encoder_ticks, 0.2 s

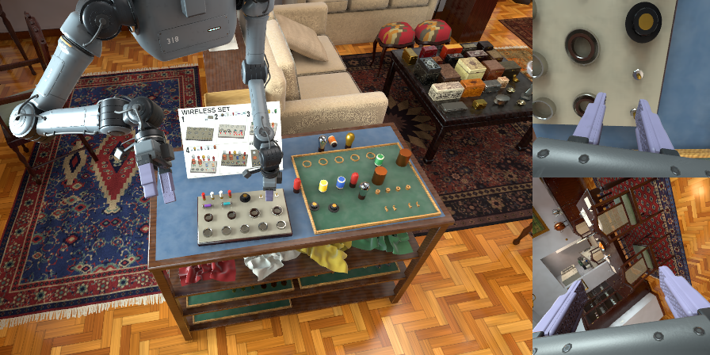R joints 12 52 -24 135 -10 -79 -3, 525 -291 1356, 85 -22 -47, -37 38 -85, 94. L joints -10 1 -21 84 9 -74 70, 329 124 894, 0 0 -100, -85 52 0, 40. Torso joints 727. Base. Camera 1114 -352 2030, -57 34 -75, 50 86 0
2186,2643,1770,3580,1933,1150,2019,94,1937,2058,1807,3001,2155,1204,2850,40,727,0,0,2048

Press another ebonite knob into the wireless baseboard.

2187,2644,1769,3580,1933,1150,2020,94,1964,2045,1899,2974,2122,1203,2824,40,727,0,0,2048
